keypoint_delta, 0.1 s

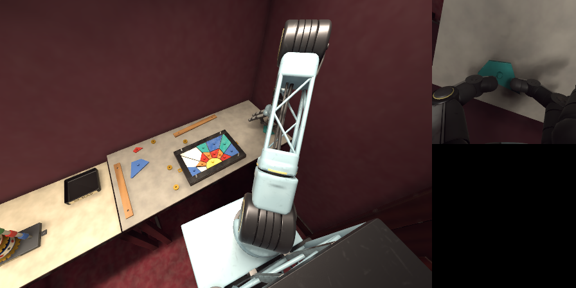R 353 802 783, -3 100 1, -82 -3 57, 19, tips 0 -22 158, 30 125 156, 0 20 160, -30 125 157. Base. Head -24 52. Camera 1705, 0 79 62, 100 0 0

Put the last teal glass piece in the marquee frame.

R508514506504499498497499503t500500500i500500500m500500500r500500500 B500500500
